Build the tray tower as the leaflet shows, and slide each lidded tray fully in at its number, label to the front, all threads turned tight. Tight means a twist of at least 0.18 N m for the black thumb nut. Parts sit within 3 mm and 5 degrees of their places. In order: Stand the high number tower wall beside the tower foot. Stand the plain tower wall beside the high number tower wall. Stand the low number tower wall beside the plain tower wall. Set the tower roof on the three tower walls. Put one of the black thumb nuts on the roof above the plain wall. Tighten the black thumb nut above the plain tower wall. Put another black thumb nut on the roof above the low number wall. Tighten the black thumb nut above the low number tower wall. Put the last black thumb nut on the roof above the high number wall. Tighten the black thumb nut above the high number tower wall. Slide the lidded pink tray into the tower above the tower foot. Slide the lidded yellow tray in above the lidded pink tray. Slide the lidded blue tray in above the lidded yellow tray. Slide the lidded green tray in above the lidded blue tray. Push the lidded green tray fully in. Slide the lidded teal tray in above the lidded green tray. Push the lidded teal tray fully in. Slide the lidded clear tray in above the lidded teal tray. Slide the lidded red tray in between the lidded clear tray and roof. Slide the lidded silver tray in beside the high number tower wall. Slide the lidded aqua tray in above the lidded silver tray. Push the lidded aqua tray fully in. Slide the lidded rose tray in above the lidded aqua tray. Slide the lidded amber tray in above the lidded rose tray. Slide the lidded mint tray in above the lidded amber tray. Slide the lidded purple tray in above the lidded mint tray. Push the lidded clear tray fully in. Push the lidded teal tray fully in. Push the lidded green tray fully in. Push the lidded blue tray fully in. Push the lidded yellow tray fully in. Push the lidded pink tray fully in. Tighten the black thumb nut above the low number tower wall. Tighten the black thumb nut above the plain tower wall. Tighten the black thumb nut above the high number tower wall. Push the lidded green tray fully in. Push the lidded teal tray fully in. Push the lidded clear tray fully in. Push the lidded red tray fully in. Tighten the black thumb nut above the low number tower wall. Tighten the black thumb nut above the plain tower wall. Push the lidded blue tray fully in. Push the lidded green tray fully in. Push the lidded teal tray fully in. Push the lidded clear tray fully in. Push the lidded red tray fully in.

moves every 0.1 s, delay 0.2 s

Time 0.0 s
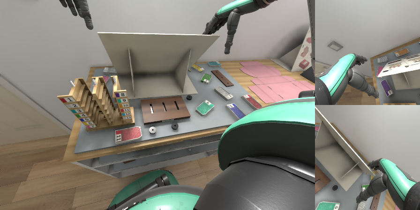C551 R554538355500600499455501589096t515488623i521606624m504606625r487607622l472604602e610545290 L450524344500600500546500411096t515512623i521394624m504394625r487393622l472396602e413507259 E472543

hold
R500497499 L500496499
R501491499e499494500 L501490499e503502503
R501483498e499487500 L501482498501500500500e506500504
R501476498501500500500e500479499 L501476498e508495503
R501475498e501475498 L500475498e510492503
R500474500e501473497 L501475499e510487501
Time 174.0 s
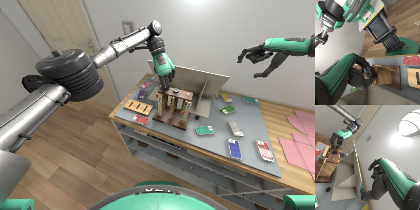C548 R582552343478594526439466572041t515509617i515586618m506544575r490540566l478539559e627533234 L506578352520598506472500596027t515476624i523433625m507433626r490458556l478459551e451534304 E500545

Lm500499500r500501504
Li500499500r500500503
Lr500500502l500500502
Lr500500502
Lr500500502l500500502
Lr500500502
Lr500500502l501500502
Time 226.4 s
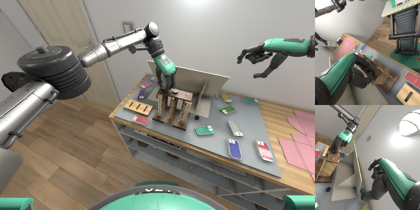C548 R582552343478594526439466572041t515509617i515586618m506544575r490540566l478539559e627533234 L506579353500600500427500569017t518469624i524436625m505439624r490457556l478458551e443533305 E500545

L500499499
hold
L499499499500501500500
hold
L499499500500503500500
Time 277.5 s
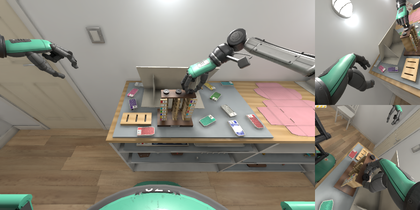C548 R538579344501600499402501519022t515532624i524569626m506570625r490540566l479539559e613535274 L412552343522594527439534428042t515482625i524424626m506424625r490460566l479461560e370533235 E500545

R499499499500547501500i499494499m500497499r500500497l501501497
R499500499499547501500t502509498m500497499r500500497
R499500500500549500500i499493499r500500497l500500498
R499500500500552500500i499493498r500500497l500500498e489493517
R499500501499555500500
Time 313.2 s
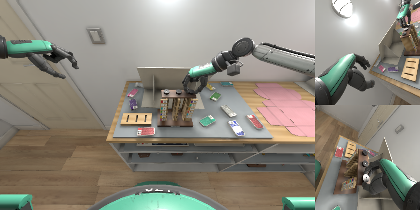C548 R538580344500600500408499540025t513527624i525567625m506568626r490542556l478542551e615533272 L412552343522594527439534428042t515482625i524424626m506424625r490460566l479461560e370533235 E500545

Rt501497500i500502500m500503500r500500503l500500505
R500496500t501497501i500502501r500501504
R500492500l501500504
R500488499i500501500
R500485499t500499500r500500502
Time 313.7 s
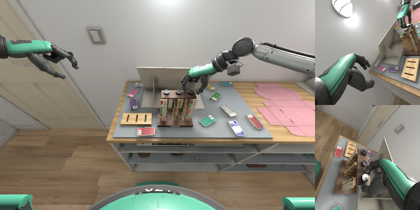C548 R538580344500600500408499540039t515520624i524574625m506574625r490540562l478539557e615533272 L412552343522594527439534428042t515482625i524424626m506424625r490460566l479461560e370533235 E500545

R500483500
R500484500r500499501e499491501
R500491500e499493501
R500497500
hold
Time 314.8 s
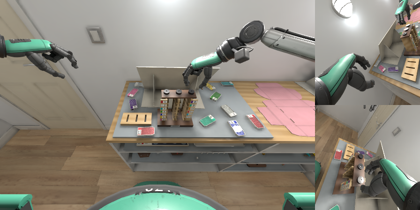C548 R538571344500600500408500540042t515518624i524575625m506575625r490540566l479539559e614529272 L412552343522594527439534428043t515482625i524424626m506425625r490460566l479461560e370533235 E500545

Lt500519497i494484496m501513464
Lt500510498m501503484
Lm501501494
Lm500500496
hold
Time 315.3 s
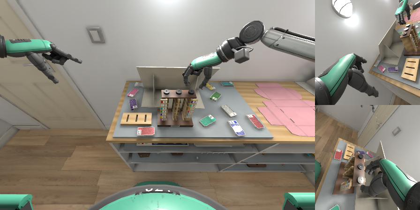C548 R538571344500600500408500540042t515518624i524575625m506575625r490540566l479539559e614529272 L412552343522594527439534428068t515511623i516399625m506456578r490460566l479461560e370533235 E500545

R502499500500501500500
R507497499501503502500
R516493499502506504500
R529488498504511507500
R540484497506515510500
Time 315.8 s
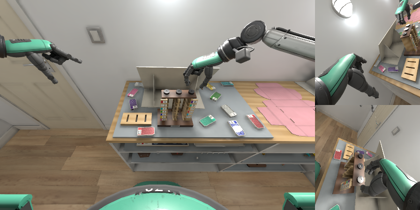C548 R539571344499600501409498542042t515518624i524575625m506575625r490540566l479539559e616530270 L412552343522594526439534428070t515512623i515399625m506456574r490460566l479461560e370533234 E500545

R549481496508519512500
R553479496509520512500
R554479495508517510500
R551480496507513508500
R546481498505509505500
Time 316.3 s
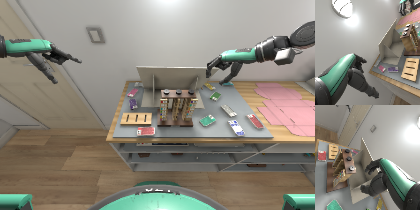C548 R560562343483597516427477564042t515518624i524575625m506575625r490540566l479539559e625532248 L412552343522594527439534428070t515512623i515399625m506456574r490460566l479461560e370533235 E500545

R538484499502505502500
R527489500501502501500
R516493500
R507497500
hold
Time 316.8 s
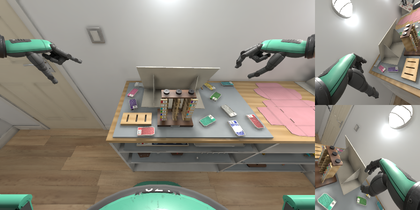C548 R582553343478594526440465572042t515518624i524575625m506575625r490540566l479539559e627533234 L412552343522594527439534428070t515512623i515399625m506456574r490460566l479461560e370533235 E500545

hold
hold
B500502499
B499507493
B497516483
B495525473
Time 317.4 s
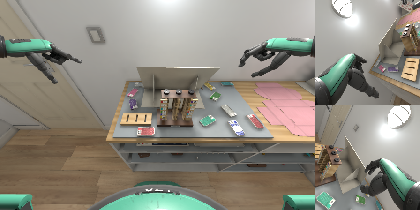C548 R584552343477594526440465572042t515518624i524575625m506575625r490540566l479539559e627533233 L412552343522594527439534428070t515512623i515399625m506456574r490460566l479461560e369533235 E500545

B494533464
B493539458
B492544453
B492547450
B492548448
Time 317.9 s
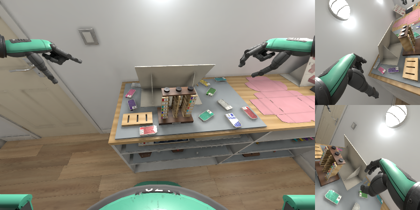C548 R584552343477594526440465572042t515518624i524575625m506575625r490540566l479539559e627533234 L412552343522594527439534428070t515512623i515399625m506456574r490460566l479461560e369533235 E500545

B493546450
B493543453
B494538459
B494532466
B495524475
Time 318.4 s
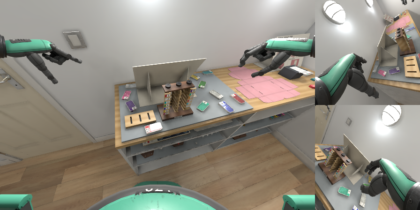C548 R584552343478594527440465572042t515518624i524575625m506575625r490540566l479539559e627533234 L412552343522594527439534428070t515512623i515399625m506456574r490460566l479461560e370533235 E500545

B497514484
hold
hold
hold
hold
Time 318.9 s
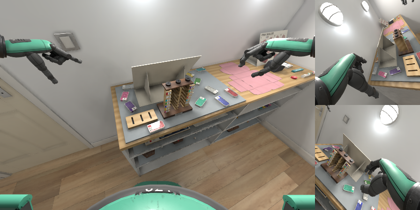C548 R584552343478594527440465572042t515518624i524575625m506575625r490540566l479539559e628533234 L412552343522594527439535428070t515512623i515399625m506456574r490460566l479461560e371533235 E500545

hold
hold
hold
hold
hold
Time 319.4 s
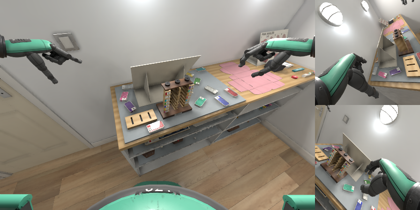C548 R584552343478594526440465572042t515518624i524575625m506575625r490540566l479539559e627533234 L412552343522594527439534428070t515512623i515399625m506456574r490460566l479461560e370533235 E500545

hold
hold
hold
hold
hold
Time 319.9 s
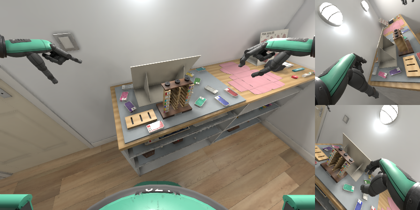C548 R584552343478594526440465572042t515518624i524575625m506575625r490540566l479539559e627533233 L412552343522594527439534428070t515512623i515399625m506456574r490460566l479461560e370533235 E500545

hold
hold
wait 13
L502505503500502501500t500498500i500498499
L505513507500505503500t500493501i500502500
L510524514501508506500t500492502i500503501
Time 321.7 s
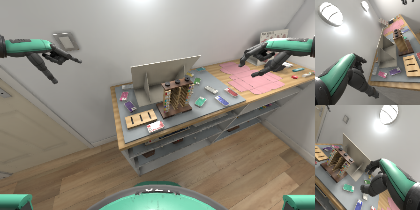C548 R584552343478594526440465572042t515518624i524575625m506575625r490540566l479539559e627533233 L412552343522594527439534429070t515512623i515399625m506456574r490460566l479461560e370533235 E500545

L513534520502512508500t500485503i500510502m500500497r500499498l500500498
L516543524502515510500t500494500i500499499m501500500r500499500l500501500
L518548526503517511500t500494500i500504499m500500501r500500501
L519550527505517511500t500494499i500504498l500500501
L520550527505517511500t500498499i500508499
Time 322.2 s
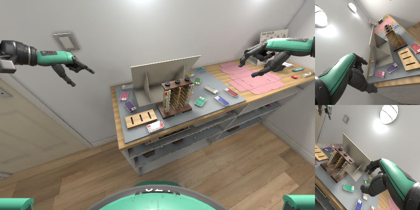C548 R584552343478594526440465572042t515518624i524575625m506575625r490540566l479539559e627533234 L418566351515596525424527441052t515499626i515408627m506456572r490459565l479461559e371534246 E500545

L520549527506518511500t500497500i500503500e517511539
L519549527507518510500t500496500i500503500e520512539
L518550526507517510500t500493500i500506500m500500499r500500499
L518550525508517510500t500499500i500501500m501500500
L517544524508516508500t500496500i500504500m500500499
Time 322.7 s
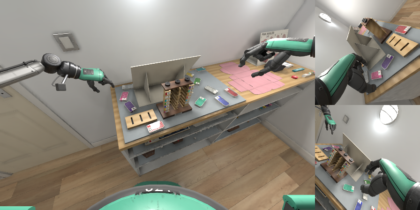C548 R584552343478594526440465572042t515518624i524575625m506575625r490540566l479539559e627533233 L428594366505595530405514472045t515494625i515413626m506456574r490460566l479461560e380540268 E500545

L515538521507514507500t500501500i500499500m500500501
L510527514506510505500
L506517508504506503500
L502508504
hold
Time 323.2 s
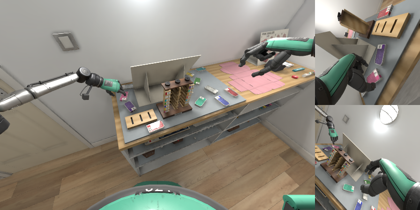C548 R584552343478594526440465572042t515518624i524575625m506575625r490540566l479539559e627533233 L436616377502591541400502500039t515491625i515416626m506456575r490460566l479461560e393550283 E500545

L500499500
hold
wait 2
L500503502
L500507504
L500513507500499500500
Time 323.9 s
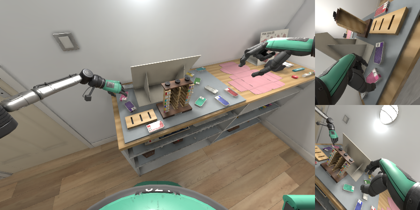C548 R584552343478594526440465572042t515518624i524575625m506575625r490540566l479539559e627533233 L436618379501591542400501502040t515491625i515416626m506456575r490460566l479461560e395551284 E500545

L500516508e512505508
L500518506
L500516504t500498500i500502500
L500513502t500496500i500504500
L500507502t500496500i500504500
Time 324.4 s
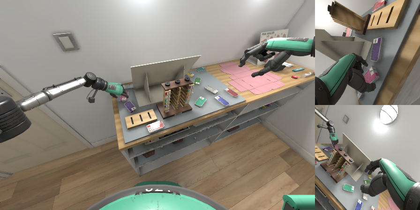C548 R584552343478594526440465572042t515518624i524575625m506575625r490540566l479539559e627533233 L436625382501591542400501501040t515491625i515416626m506456575r490460566l479461560e400554288 E500545

Lt500496500i500505500
Lt500496500i500505500
Li500505500
Lt500496500i500505500
Lt500496500i500505500
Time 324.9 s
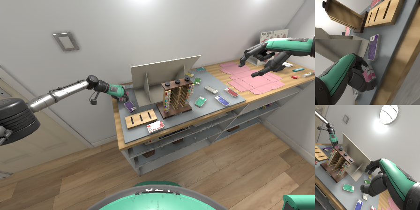C548 R584552343478594526440465572042t515518624i524575625m506575625r490540566l479539559e627533233 L436629383501591542400501501032t515486625i516422626m506456575r490460566l479461560e403557289 E500545

Li500504499m500500499
L500498500t501489499i501511498m500500497r500500498l500500498
L500495500t501481497i501518496r500500497
L500489499t502479496i502519496m500500497l501500497
L500484499t501478495i502521495m500500497r500500497
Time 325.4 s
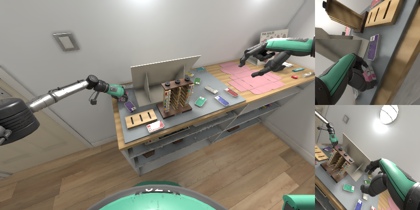C548 R584552343478594526440465572042t515518624i524575625m506575625r490540566l479539559e627533233 L436628383501591542400501501028t515484625i515426625m506456573r490460565l479461559e402556289 E500545

L499484500m500500497r500500497l501499498
L500487500m500500497l500500498
L500493500m500500497r500500497l500500498
hold
Lm500500497r500499497l500499498
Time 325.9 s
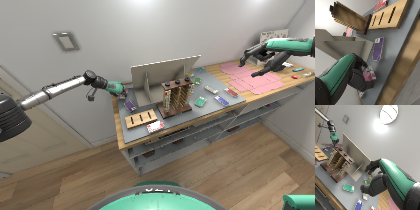C548 R584552343478594526440465572042t515518624i524575625m506575625r490540566l479539559e627533233 L436621383501591542400501501027t515483624i515426625m506456568r490460561l479460555e400554288 E500545

hold
L500498500m500500497l500499498
L500493501500499500500
L499486502500498500500m500499498r499499499l500499498
L499474503501497500500
L500464502501496500500e489480497
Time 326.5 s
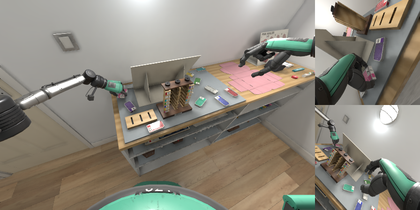C548 R584552343478594526440465572042t515518624i524575625m506575625r490540566l479539559e627533233 L436620383501591542400501501027t515483624i515426625m506456564r491459557l478459552e399553287 E500545

L504457497501496500500t500479496r500498499
L510457489500495500500
L518465478500494500500
L524474469500494500500
L528485461500495500500
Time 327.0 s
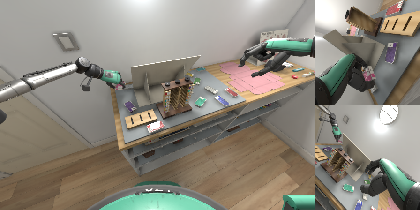C548 R584552343478594526440465572042t515518624i524575625m506575625r490540566l479539559e627533233 L438602382497590543400501493027t514483624i515426625m506455563r490457556l478458551e393543284 E500545

L531492456501495500500e483486480
L532498454500495500500e486487482
L532501454500495500500
L532503455500495500500
L532505455500494499500
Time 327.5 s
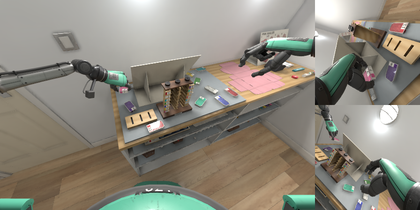C548 R584552343478594526440465572042t515518624i524575625m506575625r490540566l479539559e627533234 L454594359492590544402500482027t514483624i515426625m506455563r490457556l478458551e382534272 E500545

L532505455500494499500
L532506455500495500500
L533507457500495500500
L534508458500494500500
L535509460500494500500e516511521
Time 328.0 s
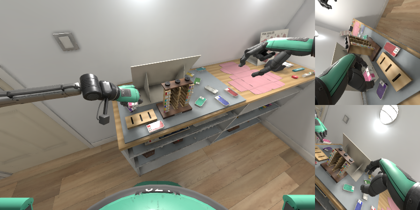C548 R584552343478594526440465572042t515518624i524575625m506575625r490540566l479539559e627533234 L470596337488589544404500473027t514483624i515426625m506455563r490457556l478458551e381536270 E500545

L537509462500495500500e523513527
L540511466501495500500e531518533
L542513471501496500500e539522535
L544515480e545523533
L544517490500499500500e547522528
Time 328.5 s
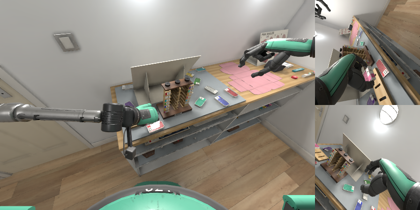C548 R584552343478594526440465572042t515518624i524575625m506575625r490540566l479539559e627533234 L489602316483589543407500464027t514483624i515426625m506455563r490457556l478458551e391544283 E500545

L543519504e546518523
L541520517e542514517
L537520527e537511512
L534519534e533509509
L529518535e529507506
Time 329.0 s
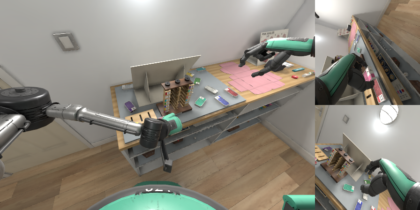C548 R584552343478594526440465572042t515518624i524575625m506575625r490540566l479539559e627533233 L512611314482589542408499461027t514483624i515426625m506455563r490457556l478458551e415554297 E500545

L525515532e525506504
L517510524e518503503
L510506515
L504502508
hold
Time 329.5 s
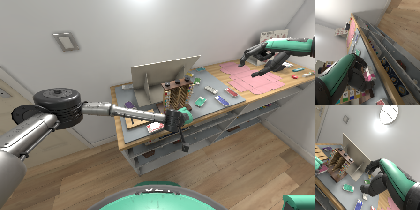C548 R584552343478594526440465572042t515518624i524575625m506575625r490540566l479539559e627533233 L527620330482589542408499461027t514483624i515426625m506455563r490457556l478458551e431557300 E500545

hold
hold
L499501503
L499503507
L497502510
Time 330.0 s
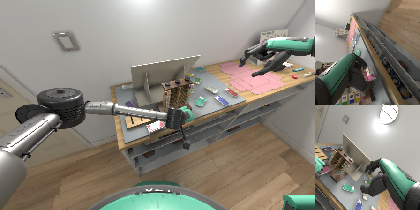C548 R584552343478594526440465572042t515518624i524575625m506575625r490540566l479539559e627533233 L529621332482589543408500462027t514483624i515426625m506455563r490457556l478458551e432558300 E500545

L496501511
L496500511
L496500510
L495500511
L495500512
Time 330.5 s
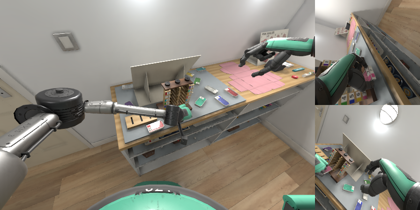C548 R584552343478594526440465572042t515518624i524575625m506575625r490540566l479539559e627533233 L528622336483589542408500462027t515483624i515426625m506455563r490457556l478458551e431557300 E500545

L495501511
hold
hold
hold
L496502506
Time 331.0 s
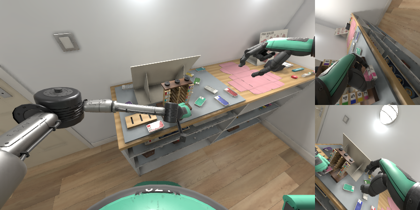C548 R584552343478594527440465572042t515518624i524575625m506575625r490540566l479539559e627533234 L527622338483589542407500462028t517483624i516426625m506455563r490457556l478458551e431557301 E500545

L497502504t497479495
L497502502
L498501500
L499501498
L500501496
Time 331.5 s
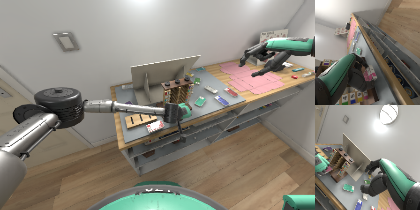C548 R584552343478594526440465572042t515518624i524575625m506575625r490540566l479539559e627533234 L527622338483589542407500462028t516483624i515426625m506455563r490457556l478458551e431557301 E500545

L502501493
L504500491
L504499491
L503499492
L502500495
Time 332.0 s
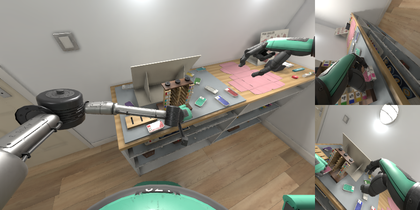C548 R584552343478594526440465572042t515518624i524575625m506575625r490540566l479539559e627533233 L528622334482589543408500462028t513483624i515426625m506455563r490457556l478458551e432558300 E500545

hold
hold
hold
L499501502501500498500
L498502505501499497500t503479496e495500499
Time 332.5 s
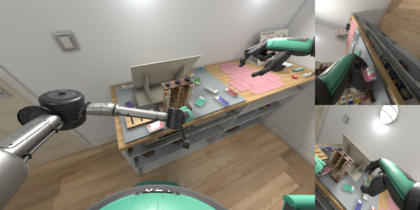C548 R584552343478594526440465572042t515518624i524575625m506575625r490540566l479539559e627533233 L529622333482589543408500462028t513483624i515426625m506455563r490457556l478458551e432559300 E500545

L496502508501499497500
L495501511501500498500
L495501511
L496500511
L496500510
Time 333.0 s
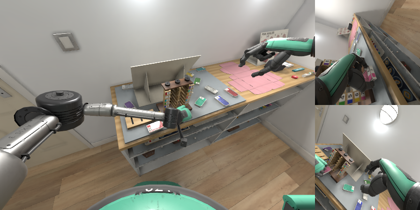C548 R584552343478594526440465572042t515518624i524575625m506575625r490540566l479539559e627533233 L528623336485589544408504461028t514483624i515426625m506455563r490457556l478458551e430559299 E500545

L495500511501499500500
Lt498478496
hold
hold
L497501506
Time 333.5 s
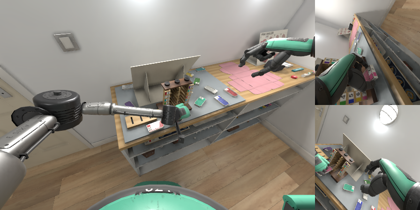C548 R584552343478594527440465572042t515518624i524575625m506575625r490540566l479539559e627533234 L527623339486589544408505461028t517484624i515427625m506455563r490457556l478458551e429559300 E500545

hold
L497501504
L498501503
L499501501
L500501499
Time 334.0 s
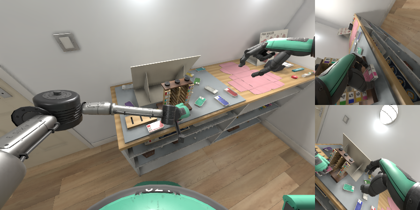C548 R584552343478594527440465572042t515518624i524575625m506575625r490540566l479539559e627533234 L527623339486589544408505462028t515484624i516427625m506455563r490457556l478458551e429559300 E500545

L501500497
L502500495
L503500492
L503499490
L503499490
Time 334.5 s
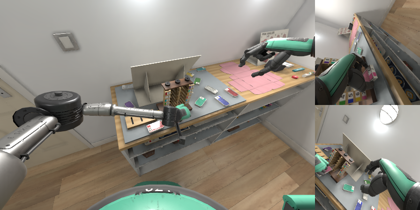C548 R584552343478594526440465572042t515518624i524575625m506575625r490540566l479539559e627533233 L527623337486589544408505461028t513484624i515427625m506455563r490457556l478458551e430560299 E500545

L503500492
L502500495
hold
hold
Lt503478496
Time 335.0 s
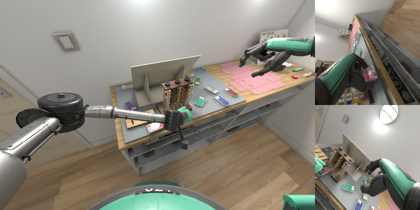C548 R584552343478594526440465572042t515518624i524575625m506575625r490540566l479539559e627533233 L529623333486588544408505461028t513484624i515427625m506455563r490457556l478458551e431561299 E500545

hold
L499497502500499499500
L498495504500498497500e496497500
L497494506501498497500
L496495508501499497500
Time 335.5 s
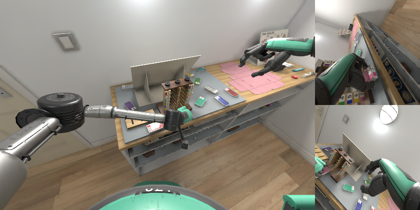C548 R584552343478594526440465572042t515518624i524575625m506575625r490540566l479539559e627533233 L528622334487589544409506460028t514484624i515427625m506455563r490457556l478458551e430560299 E500545

L496497509
L495499510
L495499511
L496499511
L497499508
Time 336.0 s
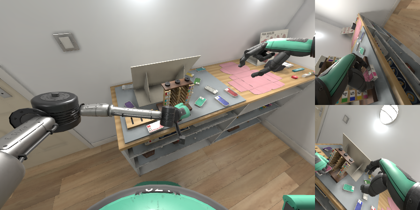C548 R584552343478594526440465572042t515518624i524575625m506575625r490540566l479539559e627533233 L526621339489589545409509459028t514484624i515427625m506455563r490457556l478458551e427559299 E500545

L497500505
L498500503
hold
hold
hold
